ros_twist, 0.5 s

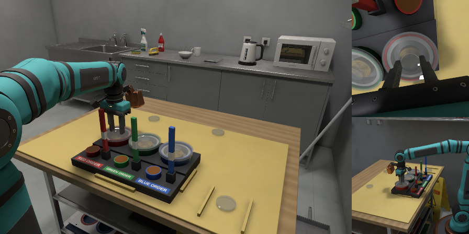R 549 114 97, 0 0 -100, 11 99 0, 39. Camera -148 -383 527, 86 31 -41, 35 -94 2

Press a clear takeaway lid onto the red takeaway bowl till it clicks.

twist: {linear: {x: 0.001, y: -0.001, z: 0.039}, angular: {x: 0.00, y: 0.00, z: 0.00}}
gripper: {position: 0.037}
